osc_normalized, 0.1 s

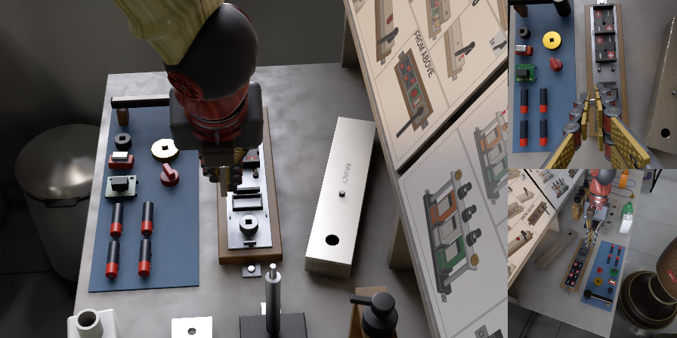R 541 -231 96, 22 32 -92, 82 -57 0, 7. Camera 219 -725 707, 42 56 -72, 79 -62 -2

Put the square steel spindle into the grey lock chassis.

[0.014, -0.056, -0.021, 0.000, 0.000, 0.000, 1.00]
